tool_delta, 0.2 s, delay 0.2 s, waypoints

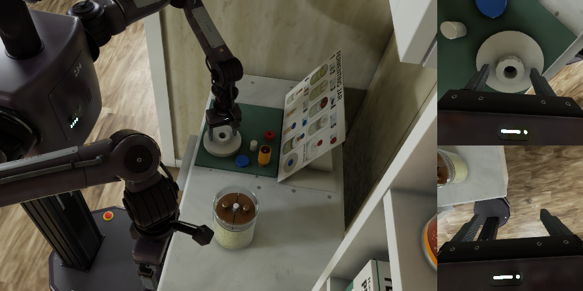R -92 728 307, 0 100 0, -24 0 -97, 110. L 38 1045 878, 0 100 0, -95 0 -30, 76. Base. Camera 1095, 2 78 62, 100 -2 0

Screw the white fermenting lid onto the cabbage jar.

R500501500500500500500 L500500509500500500460 B500500500
